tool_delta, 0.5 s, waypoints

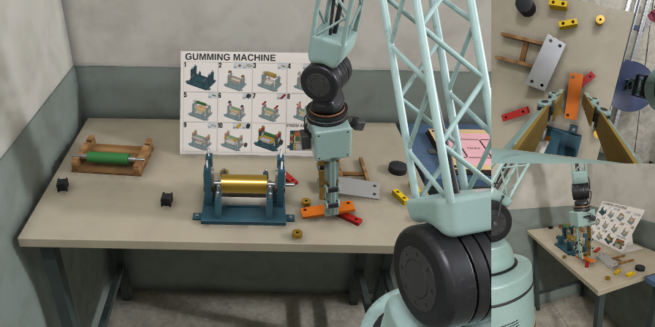R 210 759 1005, 12 99 6, 9 5 -99, 51. Base. Camera 1627, 0 55 84, 100 -1 0

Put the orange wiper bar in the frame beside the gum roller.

R498502515504499500499 B500500500
